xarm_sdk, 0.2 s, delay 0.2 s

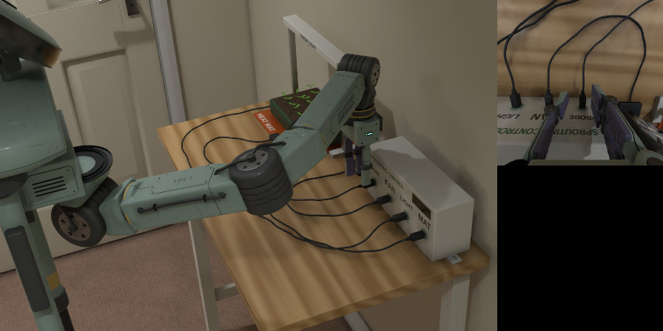R 814 11 912, 0 0 -100, -1 100 0, 39. Camera 208 -1187 1811, 24 81 -54, 94 -34 -9
arm.set_servo_cartesian([813.6, 11.5, 911.9, -179.8, 0.1, -179.4])
arm.set_gripper_position(273)

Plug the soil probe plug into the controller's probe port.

arm.set_servo_cartesian([755.4, -32.2, 970.9, -180.2, -0.1, -179.4])
arm.set_gripper_position(679)
